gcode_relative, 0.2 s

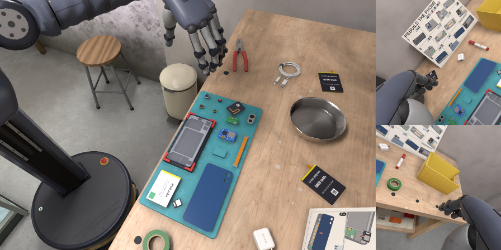R 378 13 278, 0 0 -100, 100 0 0, 96, tips 15 -12 123, 21 106 124, 4 106 125, -13 107 122, -28 104 102. L 432 449 295, -1 0 -100, -100 0 1, 96, tips 15 12 123, 21 -106 124, 4 -106 125, -13 -107 122, -28 -104 102. Base. Camera 729 202 616, -44 34 -83, 67 74 -6

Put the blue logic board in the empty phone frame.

T2 G91 G1 X-1.0 Y0.3 Z0.4
M100 (base) 24.5 -0.3 -1.2
